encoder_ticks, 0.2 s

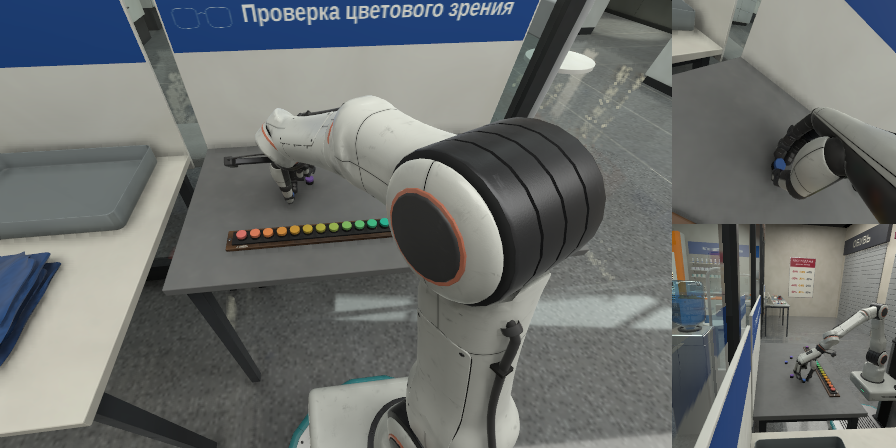R joints -23 9 108 -39 35 36, 644 205 27, 4 -1 -100, 100 0 4, 16, tips 22 48 176, 34 86 178, 9 85 177, -14 57 85, -30 57 76. Torso joints 318. Base. Camera 20 148 564, 67 -8 -73, -11 -99 0
1789,2150,3273,1605,2444,2452,16,22,48,176,34,86,178,9,85,177,-14,57,85,-30,57,76,318,0,0,2048

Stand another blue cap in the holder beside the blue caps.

1789,2143,3266,1613,2459,2435,1,22,53,175,33,84,177,9,83,177,-14,58,82,-30,58,74,318,0,0,2048
